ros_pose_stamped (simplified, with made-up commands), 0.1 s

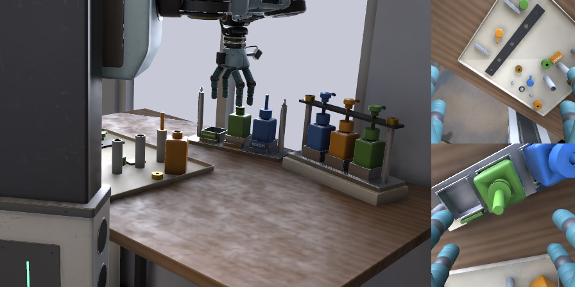R 586 -268 149, -1 -1 -100, -75 -67 2, 89, tips 19 -53 131, 19 53 131, -19 53 131, -19 -53 131. L 472 145 362, 0 0 -100, 0 -100 0, 112, tips 19 66 131, 19 -66 131, -19 -66 131, -19 66 131. Base. Camera -1013 -354 478, 96 7 -28, 9 -99 6
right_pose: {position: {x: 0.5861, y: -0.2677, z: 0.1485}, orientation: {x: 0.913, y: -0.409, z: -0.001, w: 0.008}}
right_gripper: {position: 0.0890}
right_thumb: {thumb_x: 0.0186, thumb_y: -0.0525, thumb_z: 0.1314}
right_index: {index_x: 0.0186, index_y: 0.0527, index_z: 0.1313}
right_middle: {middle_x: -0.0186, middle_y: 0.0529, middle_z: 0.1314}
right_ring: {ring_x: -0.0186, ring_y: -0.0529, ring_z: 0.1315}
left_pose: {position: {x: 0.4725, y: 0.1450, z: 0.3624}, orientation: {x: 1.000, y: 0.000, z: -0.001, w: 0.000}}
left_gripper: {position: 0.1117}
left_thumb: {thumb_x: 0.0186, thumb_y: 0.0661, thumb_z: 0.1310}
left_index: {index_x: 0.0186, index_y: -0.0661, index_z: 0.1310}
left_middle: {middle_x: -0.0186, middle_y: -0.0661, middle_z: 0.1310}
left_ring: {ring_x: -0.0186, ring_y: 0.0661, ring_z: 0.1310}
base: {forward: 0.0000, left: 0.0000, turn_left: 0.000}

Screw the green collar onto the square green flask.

right_pose: {position: {x: 0.5295, y: -0.2390, z: 0.1580}, orientation: {x: 0.972, y: -0.236, z: -0.003, w: 0.005}}
right_gripper: {position: 0.0690}
right_thumb: {thumb_x: 0.0186, thumb_y: -0.0415, thumb_z: 0.1314}
right_index: {index_x: 0.0186, index_y: 0.0417, index_z: 0.1312}
right_middle: {middle_x: -0.0186, middle_y: 0.0419, middle_z: 0.1314}
right_ring: {ring_x: -0.0186, ring_y: -0.0419, ring_z: 0.1315}
left_pose: {position: {x: 0.4720, y: 0.1448, z: 0.3623}, orientation: {x: 1.000, y: 0.000, z: -0.001, w: 0.000}}
